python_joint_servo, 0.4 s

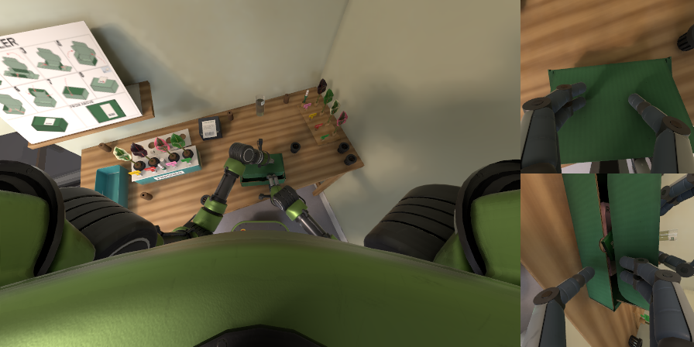R joints -39 -28 115 -1 -74 30, 364 -53 77, 77 20 -61, 62 2 78, 35, tips 0 -27 145, 12 26 146, -12 26 147. L joints -26 -5 108 30 -73 102, 463 0 121, 35 1 -94, -10 -99 -5, 60, tips 0 39 146, 12 -37 146, -12 -38 146. Torso joints 710. Base. Head 0 69. Camera 87 -1 910, 36 0 -93, 0 -100 0
right.servo_j([-0.675, -0.482, 2.008, -0.009, -1.289, 0.517])
right.gripper.move(0.035)
right.move_thumb(0.000, -0.027, 0.145)
right.move_index(0.012, 0.026, 0.146)
right.move_middle(-0.012, 0.026, 0.147)
left.servo_j([-0.456, -0.088, 1.881, 0.520, -1.282, 1.774])
left.gripper.move(0.060)
left.move_thumb(0.000, 0.039, 0.146)
left.move_index(0.012, -0.037, 0.146)
left.move_middle(-0.012, -0.038, 0.146)
torso.move(0.710)
base.move(0.000, 0.000, 0.000)
head.move(-0.001, 1.200)

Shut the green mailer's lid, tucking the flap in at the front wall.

right.servo_j([-0.715, -0.541, 2.073, 0.000, -1.316, 0.558])
right.gripper.move(0.037)
right.move_thumb(0.000, -0.026, 0.145)
right.move_index(0.012, 0.025, 0.146)
right.move_middle(-0.012, 0.031, 0.148)
left.servo_j([-0.471, -0.110, 1.848, 0.521, -1.240, 1.756])
left.gripper.move(0.063)
left.move_thumb(0.000, 0.042, 0.146)
left.move_index(0.012, -0.038, 0.146)
